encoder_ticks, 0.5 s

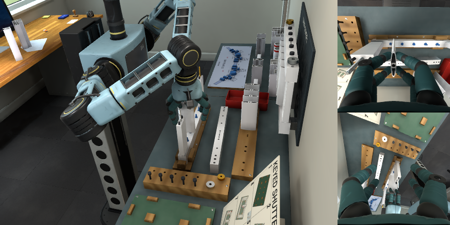R joints 109 71 -83 108 -66 109 22, 398 -297 318, -6 16 -99, -93 -36 0, 69, tips 19 -43 131, 19 43 131, -19 43 131, -19 -43 131. L joints 137 -5 -115 101 -43 62 173, 325 -87 214, 0 0 -100, -1 100 0, 3, tips 19 9 130, 19 -10 131, -19 -10 130, -19 9 130. Torso joints 657. Base. Camera 616 -1013 834, -30 77 -56, 95 30 -10
3293,2860,1108,3273,1299,3286,2295,69,19,-43,131,19,43,131,-19,43,131,-19,-43,131,3601,1992,741,3192,1557,2752,4013,3,19,9,130,19,-10,131,-19,-10,130,-19,9,130,657,0,0,2048

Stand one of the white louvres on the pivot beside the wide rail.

3293,2861,1108,3275,1299,3285,2295,70,19,-44,130,19,43,131,-19,43,131,-19,-43,131,3600,1982,727,3197,1561,2731,4011,0,19,-6,123,19,14,117,-19,13,117,-19,-13,117,657,0,0,2048
